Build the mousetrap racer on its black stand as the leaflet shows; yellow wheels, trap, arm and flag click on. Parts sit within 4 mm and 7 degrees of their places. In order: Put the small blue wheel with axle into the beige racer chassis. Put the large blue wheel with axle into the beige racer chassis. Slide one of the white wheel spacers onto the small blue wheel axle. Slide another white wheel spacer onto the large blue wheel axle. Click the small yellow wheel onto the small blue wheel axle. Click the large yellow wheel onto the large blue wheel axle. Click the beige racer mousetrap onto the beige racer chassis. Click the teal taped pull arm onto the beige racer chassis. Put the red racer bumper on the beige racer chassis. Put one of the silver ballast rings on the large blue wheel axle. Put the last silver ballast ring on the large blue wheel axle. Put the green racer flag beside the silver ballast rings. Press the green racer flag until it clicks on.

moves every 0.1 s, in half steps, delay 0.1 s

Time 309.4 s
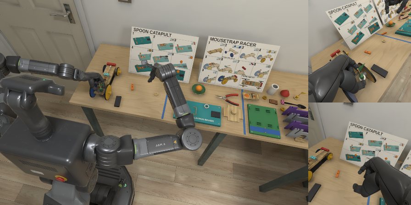C556 R499705426460591508521500598019t515523624i515571626m506543574r490541566l478540559e540694331 L427731426531593478442500418013t515473624i515434625m507457574r490460566l479461560e320670411

Lt500496500i500504500
Lt500497500i501504500
Lt500497500i501505500
Lt500496500
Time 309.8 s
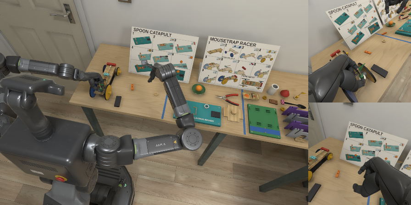C556 R499705426460591508521500598019t515523624i515571626m506543574r490541566l478540559e540694331 L427731426531593478442500418005t515468624i516440625m507457574r490460566l479461560e320670411

Li499500500
Li500503498
Lt500494498i501508497m500500498r500499498l500499498
Lt501490497i502513496m500500497r500500497l500500497
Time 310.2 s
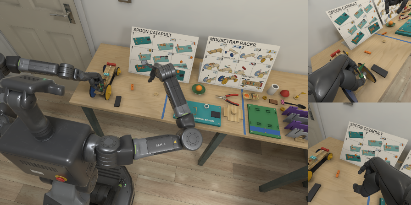C556 R499705426460591508521500598019t515523624i515571626m506543574r490541566l478540559e540694331 L427731426531593478442500418003t515467625i516441625m507457574r490460566l479461560e320670411

Li502511497l501500497
Lt501489497i502511497m500500497r500500497l501500497
L497498497m500500497r500500497
Lm500500497l500500498
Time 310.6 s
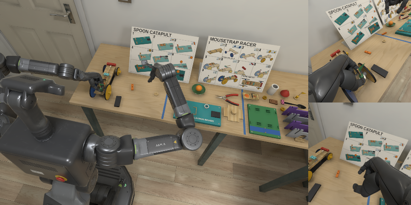C556 R500705426460591508521500598019t515523624i515571626m506543574r490541566l478540559e540694331 L427731426531593478442500418002t515467624i516443625m507456571r490460563l479461556e320670411

Lm500500497r500500497l500500498
hold
Lm500500497r500499497l500499498
L498498499500504500500
L498498499500510500500m500500497r500499498l500499498
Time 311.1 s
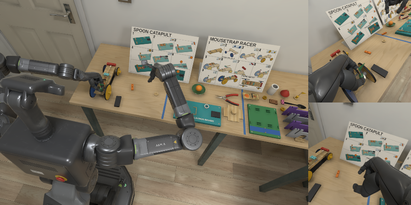C556 R499705426460591508521500598019t515523624i515571626m506543574r490541566l478540559e540694331 L427731426531593478442500418002t515466624i516442626m507456566r490460559l479460553e320670411

L498498499500516500500
L498498499500516500500
L498498499501512498500t500495498i500506498
Lt501500500i500501500m500500501r500500501l500500501
